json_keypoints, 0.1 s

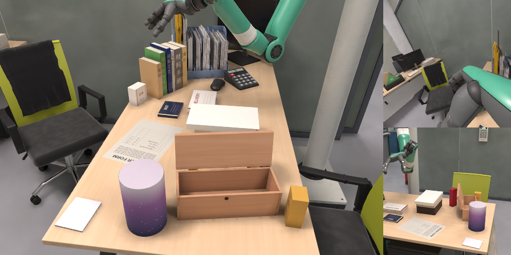R 688 203 1138, 69 29 -67, 40 -91 2, 111, tips 21 -7 153, 30 123 155, 6 124 155. Camera 430 1356 1452, 8 -83 -55, -100 -10 0
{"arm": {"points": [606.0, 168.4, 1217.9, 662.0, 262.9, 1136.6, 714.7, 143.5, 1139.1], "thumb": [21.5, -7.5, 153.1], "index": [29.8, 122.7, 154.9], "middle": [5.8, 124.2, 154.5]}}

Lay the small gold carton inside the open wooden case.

{"arm": {"points": [587.8, 189.2, 1212.6, 641.9, 276.1, 1129.0, 695.3, 179.2, 1136.3], "thumb": [21.5, 4.5, 153.1], "index": [29.9, 111.7, 154.9], "middle": [5.8, 112.2, 154.5]}}
